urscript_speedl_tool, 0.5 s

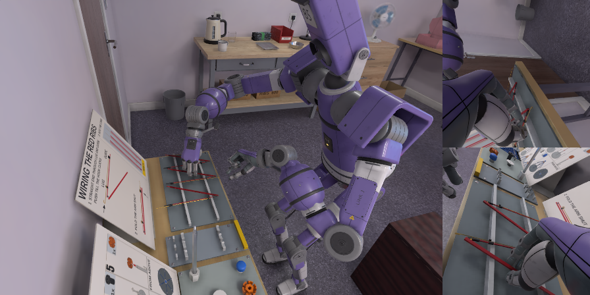R -62 686 753, -1 100 0, -15 0 -99, 7, tips 15 36 125, 24 57 126, 6 58 126, -10 40 66. L 77 643 703, -69 69 -21, 28 0 -96, 5, tips 15 -32 124, 16 -61 126, 6 -44 74, -10 -40 66. Base. Camera 710, 4 60 80, 100 -7 0

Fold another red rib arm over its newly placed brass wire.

speedl(in_tool([0.000, 0.000, 0.000, 0.00, 0.00, 0.00]), a=5) # right
rq_move(255) # right
set_thumb([0.002, 0.018, -0.006]) # right
set_index([-0.001, -0.011, -0.005]) # right
set_middle([0.000, -0.010, -0.004]) # right
set_ring([0.000, 0.000, -0.003]) # right
speedl(in_tool([0.000, 0.000, 0.000, 0.00, 0.00, 0.00]), a=5) # left
rq_move(240) # left
set_thumb([0.000, 0.000, 0.000]) # left
set_index([0.000, 0.000, 0.000]) # left
set_middle([0.000, 0.000, 0.000]) # left
set_ring([0.000, 0.000, 0.000]) # left
set_base([0.000, 0.000, 0.000])
